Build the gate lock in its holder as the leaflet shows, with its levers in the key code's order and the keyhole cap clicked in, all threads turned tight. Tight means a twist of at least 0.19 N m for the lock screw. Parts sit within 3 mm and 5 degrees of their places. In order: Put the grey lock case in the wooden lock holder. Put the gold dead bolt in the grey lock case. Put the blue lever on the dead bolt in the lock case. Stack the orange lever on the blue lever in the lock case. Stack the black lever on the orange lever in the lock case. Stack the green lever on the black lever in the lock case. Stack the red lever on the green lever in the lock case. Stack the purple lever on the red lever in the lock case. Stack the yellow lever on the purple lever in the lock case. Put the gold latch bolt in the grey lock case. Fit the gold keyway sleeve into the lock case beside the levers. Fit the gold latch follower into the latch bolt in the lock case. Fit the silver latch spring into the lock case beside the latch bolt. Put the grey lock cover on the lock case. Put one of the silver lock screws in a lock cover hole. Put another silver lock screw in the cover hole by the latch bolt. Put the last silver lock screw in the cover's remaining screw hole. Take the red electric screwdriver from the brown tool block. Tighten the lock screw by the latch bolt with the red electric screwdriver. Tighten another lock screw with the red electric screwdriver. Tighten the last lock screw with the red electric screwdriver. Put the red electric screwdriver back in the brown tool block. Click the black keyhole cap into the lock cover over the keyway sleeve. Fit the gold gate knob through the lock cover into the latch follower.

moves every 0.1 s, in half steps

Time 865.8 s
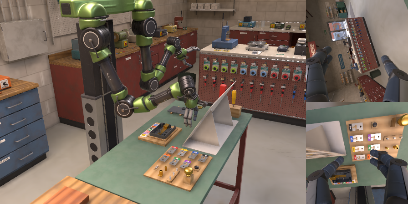C522 R548662594500600500449500414062t500459645i512539646m488539646e460638596 L573617772583532546462592505120t500569645i512432647m488432647e489643703

hold
hold
hold
hold
hold
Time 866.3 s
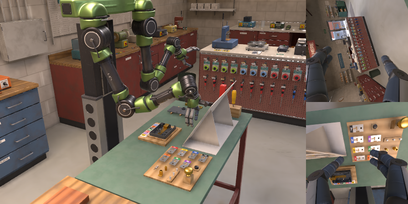C522 R549661595500600499450499413062t500459645i512539646m488539646e462638595 L572617773583532547462593504120t500569645i512432647m488432647e490643702

hold
hold
hold
hold
hold
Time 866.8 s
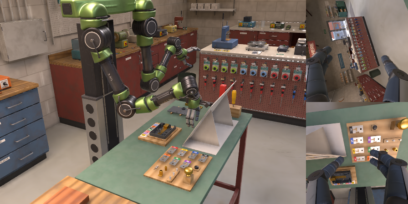C522 R550662593500600500450500414062t500459645i512539646m488539646e462638594 L573617772583532547462592504120t500569645i512432647m488432647e490643702

hold
hold
hold
R497516495
R494536492498502499500
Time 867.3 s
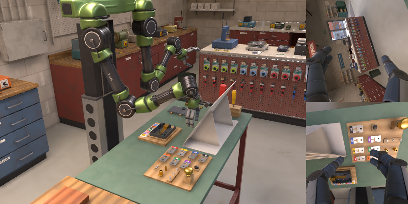C522 R550662593500600500450500414062t500459645i512539646m488539646e462638594 L573617772583532547462592504120t500569645i512432647m488432647e490643702

R491568489500502497500
R489596485
R488618487501502496500
R491628489504502495500
R501628496503500497500
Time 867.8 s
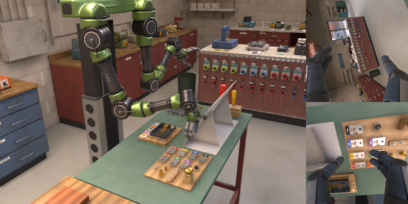C522 R549681591501600500449501414062t500459645i512539646m488539646e456640595 L573617772583532547462592504120t500569645i512432647m488432647e490643702

R511622499502498501500
R514602502497496503500
R510578504
R504550501
R500530500
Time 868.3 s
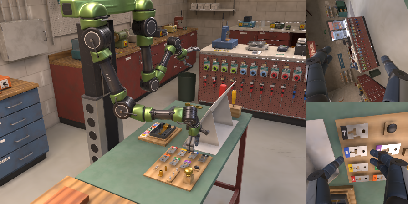C522 R551701591500600500450500413062t500459645i512539646m488539646e458639595 L573617772583532547462592504120t500569645i512432647m488432647e490643702

R497516500
R497512500
hold
hold
hold
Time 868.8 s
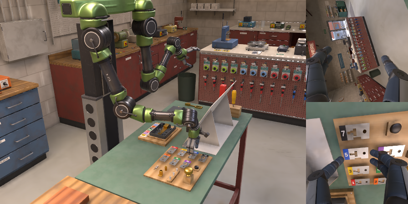C522 R551704591500600500450500413062t500459645i512539646m488539646e458639595 L573617772583532547462592504120t500569645i512432647m488432647e490643702

hold
hold
R496510502
R495522506
R495532506
R496534505
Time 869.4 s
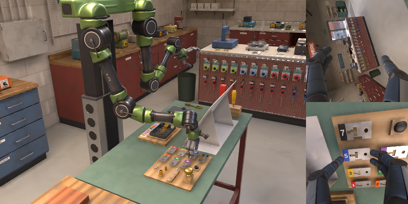C522 R551708592500600500450500413062t500459645i512539646m488539646e458639595 L573617772583532547462592504120t500569645i512432647m488432647e490643702

R497524500501502498500
hold
hold
R497500500500500500500
hold
hold
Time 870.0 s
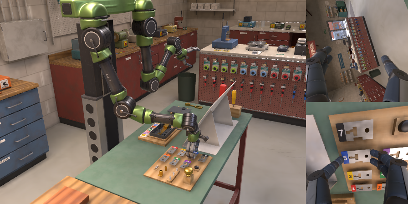C522 R551710592500600500449500414063t500459645i512539646m488539646e458639595 L573617772583532547462592504120t500569645i512432647m488432647e490643702

Rt500505500i500495500m500495500
hold
Rt500505500
Rt500505500i500495500m500495500
Rt500505500i500495500m500500501
Rt500500501i500500501
Rt500506499i500496499m500496499
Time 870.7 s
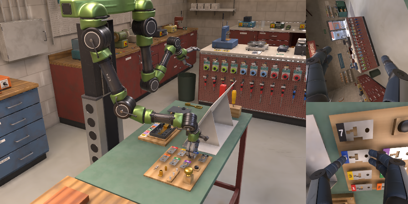C522 R551710592500600500450500414054t500465645i512536647m488536647e459639595 L573617772583532547462592504120t500569645i512432647m488432647e490643702

Rt500512497i500491498m500491498
Rt500516496i500487498m500487498
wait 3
R496484499
R492468501
R476452509
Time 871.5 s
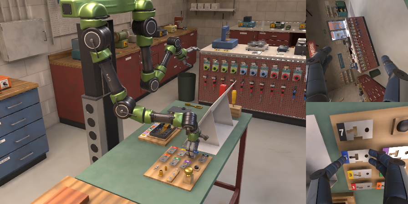C522 R551708592500600500450500414054t500465645i512536647m488536647e458639595 L573617772583532547462592504120t500569645i512432647m488432647e490643702

R453446520
R427446537498500499500
R407448557
R406456580
R414466598497502500500
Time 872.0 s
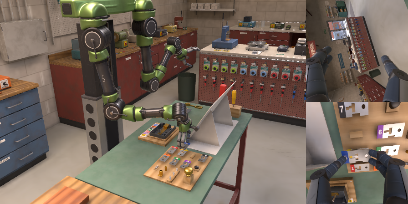C522 R537698601501600499450500414053t500465645i512536647m488536647e442643599 L573617772583532547462592504120t500569645i512432647m488432647e490643702

R425476610
R434482618
R442486624
R446490628
R449492631502500501500
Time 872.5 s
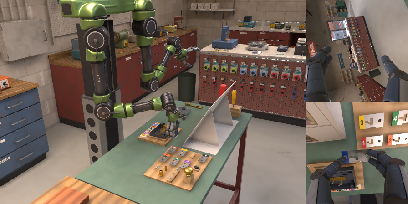C522 R524694625500600497449498414053t500465645i512536647m488536647e429644601 L573617772583532547462592504120t500569645i512432647m488432647e490643702

R449496631
R450496629
R449498628
R447500624504498501500
R445502614506498500500
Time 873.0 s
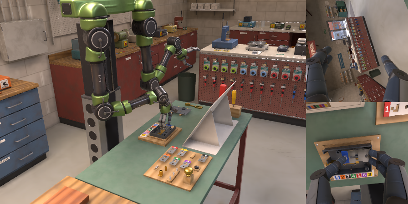C522 R514693651500600498449498414053t500465645i512536647m488536647e428644600 L573617772583532547462592504120t500569645i512432647m488432647e490643702

R457516585
R471530552504498498500
R485532524
R492524509
R496516502
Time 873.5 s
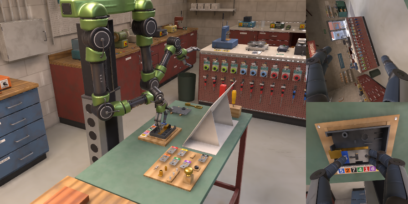C522 R509698663500600500450500413053t500465645i512536647m488536647e428644600 L573617772583532547462592504120t500569645i512432647m488432647e490643702

R497512500
hold
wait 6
R497500497
hold
R498502496498502499500
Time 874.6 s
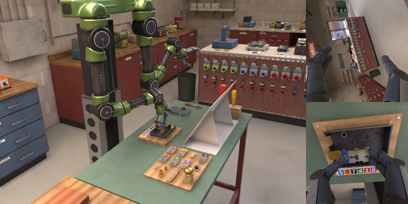C522 R509700663500600500450500413053t500465645i512536647m488536647e428644600 L573617772583532547462592504120t500569645i512432647m488432647e490643702

R497506497
R497514497
R497522500
R498526499
R498526499
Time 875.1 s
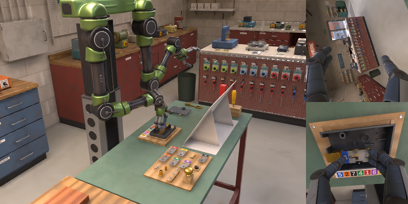C522 R509703663501600499449500414053t500465645i512536647m488536647e428644600 L573617772583532547462592504120t500569645i512432647m488432647e490643702

R498518499
hold
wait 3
Rt500514497i500488498m500488498
Rt500507499i500494499m500494499
Rt500499500i500500499m500500499
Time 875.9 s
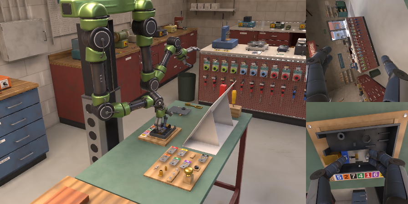C522 R509706663501600499449500414054t500465645i512536647m488536647e428644600 L573617772583532547462592504120t500569645i512432647m488432647e490643702

Rt500496501i500502500m500502500
Rt500495500i500503500m500503500
Rt500496500
Ri500501500m500501500
Rt500499500
R497490500
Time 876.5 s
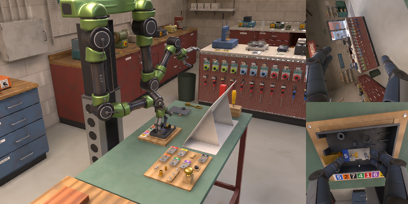C522 R509705663501600499449500414060t500461645i512538647m488538647e428644600 L573617772583532547462592504120t500569645i512432647m488432647e490643702

R497472500
R498458499
R497450497
R497458497
R496472499
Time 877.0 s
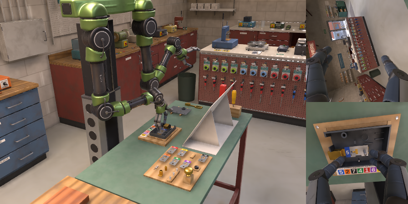C522 R509698663501600499449500414060t500461645i512538647m488538647e427644600 L573617772583532547462592504120t500569645i512432647m488432647e490643702

hold
hold
R498498499
hold
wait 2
R497496482t500499500i500501500m500501500
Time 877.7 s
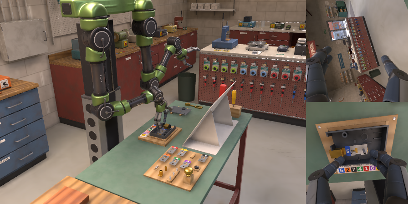C522 R509697663501600499449500414060t500461645i512538647m488538647e427644600 L573617772583532547462592504120t500569645i512432647m488432647e490643702

R499494459
R499488425
R502484398i500501500m500501500
R500486375
R502492364
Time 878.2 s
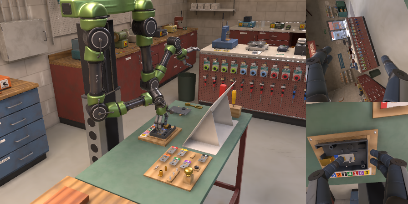C522 R509695645501600500449500414062t500460645i512539647m488539647e421643597 L573617772583532547462592504120t500569645i512432647m488432647e490643702

R502500361497500500500
R504508359
R504514359498500499500
R503518357
R501516357
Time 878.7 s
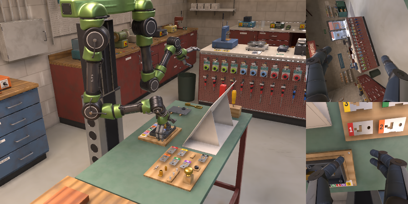C522 R510697616501600500449501414062t500460645i512539647m488539647e414642601 L573617772583532547462592504120t500569645i512432647m488432647e490643702

R499512356
R496506359499500502500
R495504366500498503500
R496516395
R498528429
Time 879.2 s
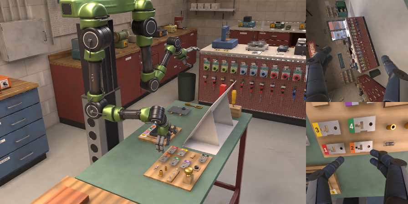C522 R510699591500600501450501414062t500460645i512539647m488539647e419643605 L573617772583532547462592504120t500569645i512432647m488432647e490643702

R498530463
R498524485
R497516495
R498514499
hold
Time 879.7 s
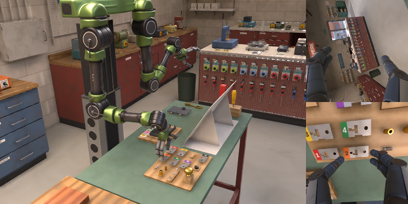C522 R510703587500600500450500413062t500460645i512539647m488539647e421643604 L573617772583532547462592504120t500569645i512432647m488432647e490643702

hold
R497500500
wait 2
R497512500
R499524502
R500534500
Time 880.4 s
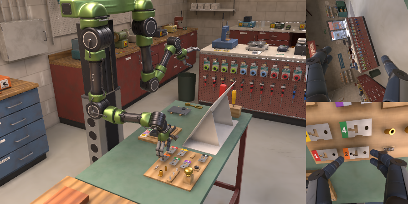C522 R510705588500600500450500413062t500460645i512539647m488539647e422643604 L573617772583532547462592504120t500569645i512432647m488432647e490643702

R500534500
R498524499
hold
R497504500
hold
hold
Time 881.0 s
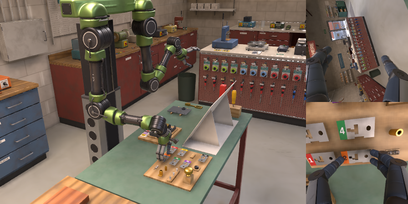C522 R510710588500600500450500413062t500460645i512539647m488539647e422643604 L573617772583532547462592504120t500569645i512432647m488432647e490643702

hold
Rt500499500
R499502502
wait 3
Rt500505500i500495500m500495500
hold
Rt500505500
R498502499t500505500i500495500m500495500
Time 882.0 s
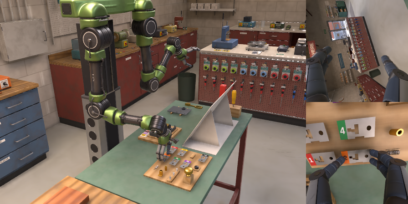C522 R511710588500600500450500413058t500463645i512538647m488538647e422643604 L573617772583532547462592504120t500569645i512432647m488432647e490643702

Rt500505500i500495500m500495500
Rt500505500i500495500m500495500
Rt500501500i500495500m500495500
Rt500503500i500498500m500498500
Rt500509498i500493499m500493499
Rt500515497i500489498m500489498
Rt500517496i500487498m500487498
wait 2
R497486500
R498470506
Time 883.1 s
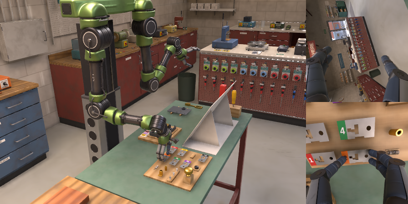C522 R510710588500600500450500413053t500465645i512536647m488536647e422643604 L573617772583532547462592504120t500569645i512432647m488432647e490643702

R497452524
R496446553500502497500
R494446585500500497500
R493446608
R493452624
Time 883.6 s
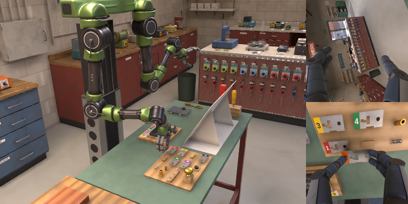C522 R510700599501600499450500414053t500465645i512536647m488536647e417643604 L573617772583532547462592504120t500569645i512432647m488432647e490643702

R492458631501500498500
R490466635
R491474638
R492482639503500500500
R494490641503500503500
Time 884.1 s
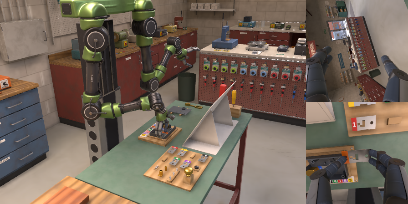C522 R509693626501600499450500414053t500465645i512536647m488536647e414642599 L573617772583532547462592504120t500569645i512432647m488432647e490643702

R495498642
R496504641
R498508639
R500508630
R502520600
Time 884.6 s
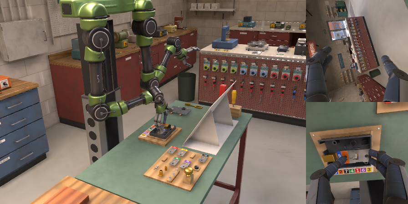C522 R508694655500600499450499414053t500465645i512536647m488536647e424644598 L573617772583532547462592504120t500569645i512432647m488432647e490643702

R501532565501500498500
R499532531
R498524511
R497516503
R497512500
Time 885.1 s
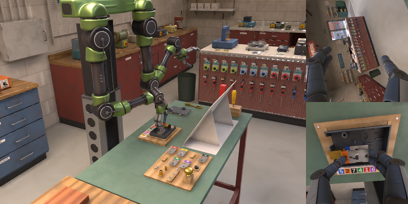C522 R509699663500600500450500414053t500465645i512536647m488536647e428644600 L573617772583532547462592504120t500569645i512432647m488432647e490643702

R498508499
R498504499
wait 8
R497498497
hold
hold
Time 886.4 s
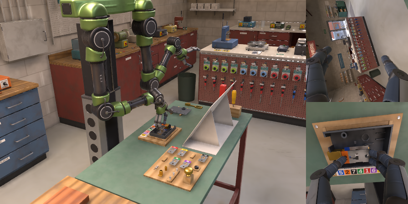C522 R509700663500600500450500414053t500465645i512536647m488536647e428644600 L573617772583532547462592504120t500569645i512432647m488432647e490643702

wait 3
R496502499
R496508499
R496514499
R498520499
R498526499
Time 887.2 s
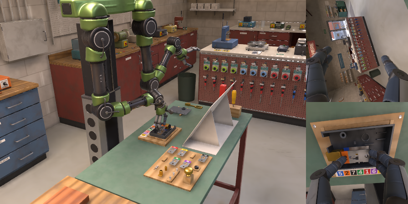C522 R509702663500600500450500414053t500465645i512536647m488536647e428644600 L573617772583532547462592504120t500569645i512432647m488432647e490643702

R498524499
R497516497
hold
hold
hold
hold
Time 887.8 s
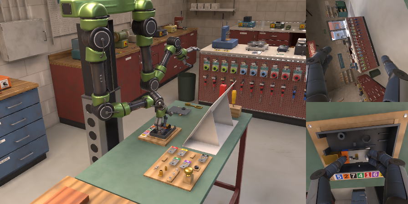C522 R509705663500600500450500414053t500465645i512536647m488536647e428644600 L573617773583532547462592504120t500569645i512432647m488432647e490643702

R496500499t500515497i500488498m500488498
Rt500507499i500494499m500494499
Rt500499500i500500499m500500499
Rt500496500i500502500m500502500
Rt500495500i500503500m500503500
Rt500496500
Rt500499500i500501500m500501500
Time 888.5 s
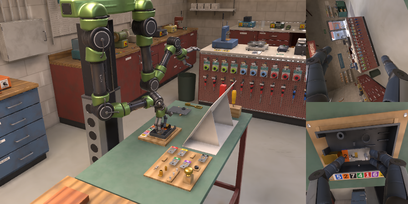C522 R508706663500600500450500414060t500461645i512538647m488538647e428644600 L573617772583532547462592504120t500569645i512432647m488432647e490643702

hold
R500490500
R498472499
R498458499
R498450499
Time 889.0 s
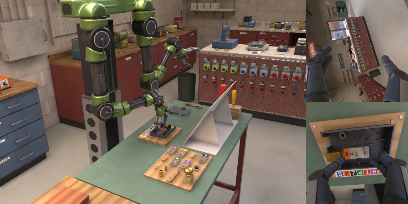C522 R509701663500600500450500414060t500461645i512538647m488538647e427644600 L573617772583532547462592504120t500569645i512432647m488432647e490643702

R498456499
hold
hold
hold
hold
hold
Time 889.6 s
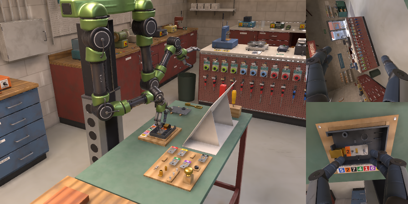C522 R509697663500600500450500414060t500461645i512538647m488538647e428644600 L573617772583532547462592504120t500569645i512432647m488432647e490643702

R505496483498500499500t500499500i500502500m500502500
R516492464
R532486433
R548480409498502499500t500499500
R558476388496502499500
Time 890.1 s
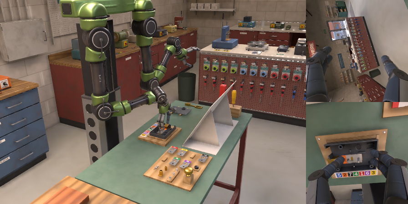C522 R513695654501600499450500414062t500460645i512540647m488539647e427644600 L573617773583532547462592504120t500569645i512432647m488432647e490643702

R561474378
R560478371
R558482367497500497500
R554486366498498499500
R549492362
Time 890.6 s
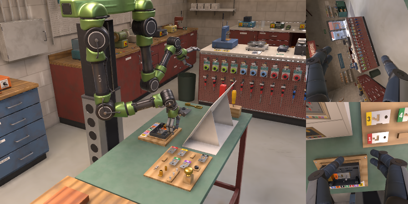C522 R527691626501600498449499414063t500460645i512540647m488540647e431644601 L573617772583532547462592504120t500569645i512432647m488432647e490643702

R546500362501496498500
R549506362503496500500
R555514367503496500500
R567520375503498500500
R583524390503498500500
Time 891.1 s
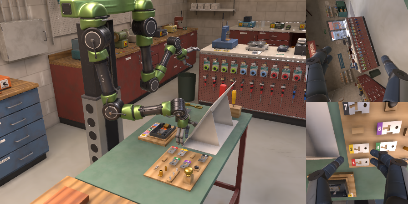C522 R539693599501600501451501413063t500460645i512540647m488540647e443643599 L573617772583532547462592504120t500569645i512432647m488432647e490643702

R599524406502500501500
R613520423499502502500
R615518439
R594524457497504500500
R563532473
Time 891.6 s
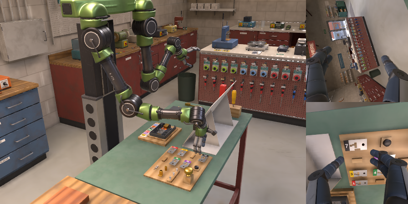C522 R561699585500600501450500413063t500460645i512540647m488540647e467635591 L573617772583532547462592504120t500569645i512432647m488432647e490643702

R530532487
R511524494
R501516498
R498512499
R498508499
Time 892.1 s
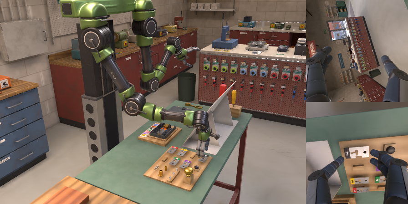C522 R564703584500600500450500413063t500460645i512540647m488540647e472633590 L573617772583532547462592504120t500569645i512432647m488432647e490643702

R498504499
hold
hold
hold
R497510500
R496524502
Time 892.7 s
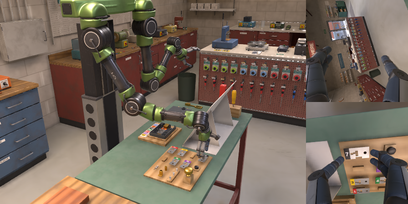C522 R564704584500600500450500413063t500460645i512540647m488540647e472633590 L573617772583532547462592504120t500569645i512432647m488432647e490643702

R496532502
R496532499
R496524499
hold
hold
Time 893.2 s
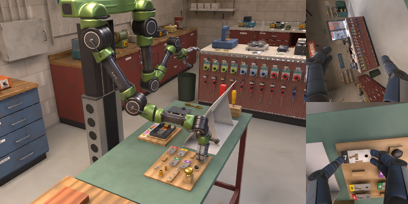C522 R563710584500600500450500413063t500460645i512540647m488540647e473632590 L573617772583532547462592504120t500569645i512432647m488432647e490643702

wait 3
Rt500505500i500495500m500495500
Rm500499500
Rt500505500i500501500
R497500500t500505500i500501500m500501500
Rt500505500
